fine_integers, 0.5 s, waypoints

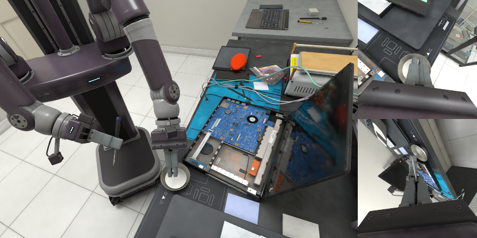R 457 95 893, 43 76 -49, -67 -9 -74, 9. L 556 210 808, 61 -24 -76, -37 -93 0, 4. Camera 811 177 1291, -66 19 -73, 38 92 -10
45695,9522,89264,-17816,10754,310,876,55622,21042,80782,27810,-5345,10304,411

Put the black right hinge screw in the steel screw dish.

45708,9531,89258,-17818,10756,313,0,55544,21232,77929,27812,-5344,10300,31
